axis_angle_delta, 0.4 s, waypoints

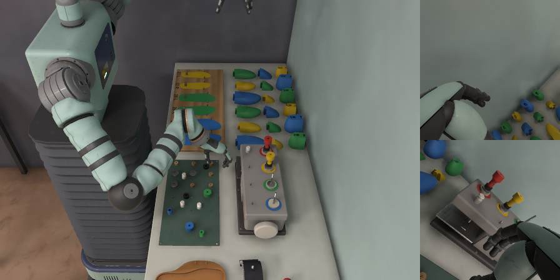R 424 -168 964, 0 -1 -100, 98 -17 1, 39, tips 13 13 105, 20 65 105, 5 65 105. L 471 143 1347, 0 0 -100, -100 0 0, 81, tips 13 10 103, 18 -89 104, 3 -90 105. Base. Camera 411 -997 1873, -1 72 -70, 100 1 0

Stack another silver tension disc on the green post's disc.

right position: -7.9 4.0 -6.3; rotation: 0.12 0.99 0.09 0.3; thumb: 0.0 0.0 0.0; index: 0.0 0.0 0.0; middle: 0.0 0.0 0.0
left position: 0.0 0.0 0.0
base: 0.0 0.0 0.0
